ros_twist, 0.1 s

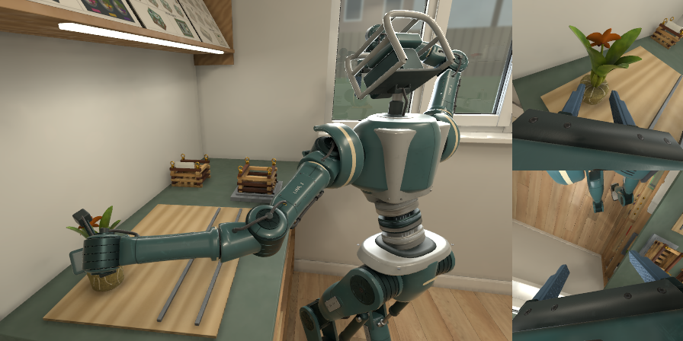R 302 -183 458, 0 0 -100, 0 100 0, 110. L 142 813 139, 84 10 -52, 13 -99 1, 46. Base. Camera -534 733 550, 84 -42 -34, -45 -89 -2

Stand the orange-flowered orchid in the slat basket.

right_twist: {linear: {x: 0.000, y: 0.000, z: 0.000}, angular: {x: 0.00, y: 0.00, z: 0.00}}
right_gripper: {position: 0.110}
left_twist: {linear: {x: 0.133, y: 0.018, z: -0.084}, angular: {x: 0.00, y: 0.00, z: 0.00}}
left_gripper: {position: 0.044}
cmd_vel: {linear: {x: 0.000, y: 0.000}, angular: {z: 0.00}}
